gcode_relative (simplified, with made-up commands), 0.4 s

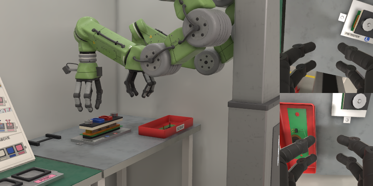R 415 -164 152, 1 0 -100, 100 7 1, 35, tips 19 -26 146, 18 26 147, -18 26 147, -18 -26 147. L 414 165 151, 0 0 -100, 24 -97 0, 36, tips 19 26 147, 18 -26 147, -18 -26 147, -18 26 147. Base. Camera -468 1256 407, 52 -84 -15, -85 -53 0

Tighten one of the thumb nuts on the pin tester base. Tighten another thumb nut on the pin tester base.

M2
